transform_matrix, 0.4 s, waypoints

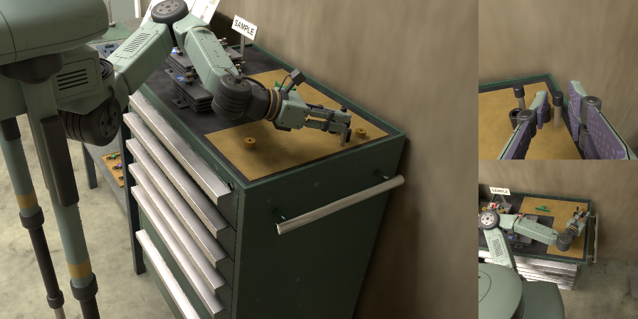R 647 -330 75, 83 -49 -26, -51 -86 1, 26. Base. Camera -111 -817 545, 57 60 -56, 74 -67 5
matrix: 0.226 -0.507 0.832 0.647 -0.125 -0.862 -0.491 -0.330 0.966 0.007 -0.258 0.075; gripper: 0.026
base: 0.000 0.000 0.000

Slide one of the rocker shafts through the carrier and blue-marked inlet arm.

matrix: 0.226 -0.508 0.831 0.661 -0.128 -0.861 -0.492 -0.337 0.966 0.005 -0.260 0.063
